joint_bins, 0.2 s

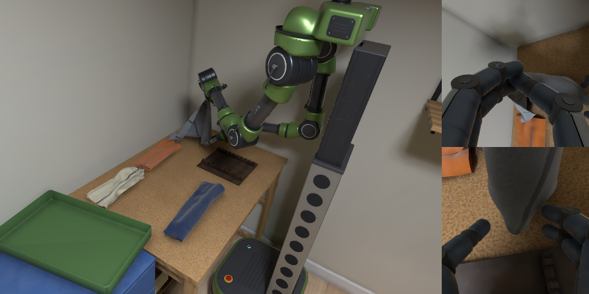R joints -2 -14 93 55 -44 51, 527 -157 74, 72 -7 -69, -10 -99 -1, 54, tips 0 -36 146, 12 35 146, -12 36 146. L joints -29 20 98 31 -105 12, 564 -161 319, 50 -67 -55, -74 0 -67, 0, tips 0 2 144, 12 0 145, -12 -3 147. Torso joints 759. Base. Camera -156 1123 939, 37 -77 -52, -86 -50 13

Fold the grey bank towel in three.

128 128 128 128 128 128 110 128 128 128 128 128 128 128 128 128 128 128 128 128 128 128 0 128 128 128 128 128 128 128 128 128 128 128 128 128
